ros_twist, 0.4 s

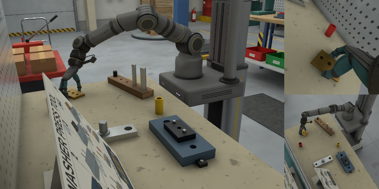R 616 -30 14, -7 15 -99, 90 45 0, 52, tips 13 7 104, 20 72 105, 6 72 105. Base. Camera 722 1094 442, -33 -86 -38, -93 37 -3

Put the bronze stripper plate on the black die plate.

twist: {linear: {x: 0.004, y: 0.007, z: 0.049}, angular: {x: 0.00, y: -0.01, z: -0.02}}
gripper: {position: 0.036}
thumb: {thumb_x: 0.003, thumb_y: 0.032, thumb_z: -0.008}
index: {index_x: -0.001, index_y: -0.020, index_z: -0.003}
middle: {middle_x: 0.001, middle_y: -0.021, middle_z: -0.006}
cmd_vel: {linear: {x: 0.000, y: 0.000}, angular: {z: 0.000}}
